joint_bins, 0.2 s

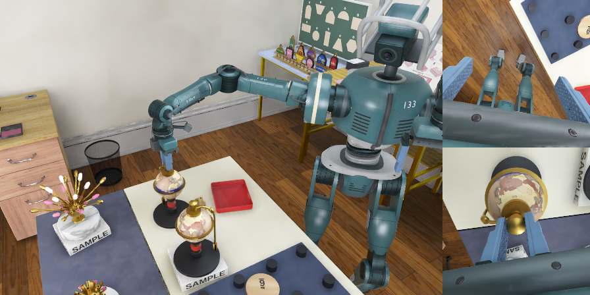R joints 7 99 -16 67 -78 85 -164, 325 -682 1021, 0 0 -100, 66 75 0, 23. L joints 133 10 -111 66 -47 98 -129, 479 44 1256, 0 0 -100, 0 -100 0, 110. Torso joints 430. Base. Camera 1189 -229 1723, -80 -24 -55, -28 96 -1

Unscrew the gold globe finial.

128 128 128 128 128 128 129 89 128 128 128 128 128 128 128 255 128 128 128 128
